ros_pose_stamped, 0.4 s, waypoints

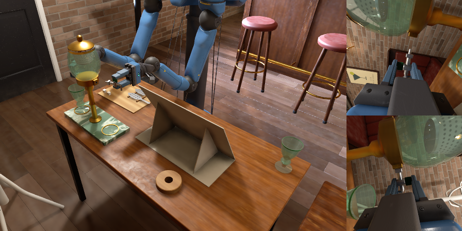R 753 -42 995, 89 46 0, 0 0 100, 38. L 680 178 996, 100 6 0, 0 0 -100, 38. Base. Camera 1250 1024 1551, -60 -54 -59, -68 73 2
right_pose: {position: {x: 0.7534, y: -0.0417, z: 0.9947}, orientation: {x: 0.368, y: 0.604, z: 0.606, w: 0.364}}
right_gripper: {position: 0.0378}
left_pose: {position: {x: 0.6798, y: 0.1783, z: 0.9958}, orientation: {x: -0.513, y: 0.485, z: -0.487, w: 0.515}}
left_gripper: {position: 0.0378}
base: {forward: 0.0000, left: 0.0000, turn_left: 0.000}

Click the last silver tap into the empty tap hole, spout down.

right_pose: {position: {x: 0.7704, y: -0.0387, z: 0.9943}, orientation: {x: 0.311, y: 0.636, z: 0.636, w: 0.307}}
right_gripper: {position: 0.0256}
left_pose: {position: {x: 0.6796, y: 0.1784, z: 0.9958}, orientation: {x: -0.513, y: 0.485, z: -0.487, w: 0.515}}
left_gripper: {position: 0.0260}
base: {forward: 0.0000, left: -0.0001, turn_left: 0.000}
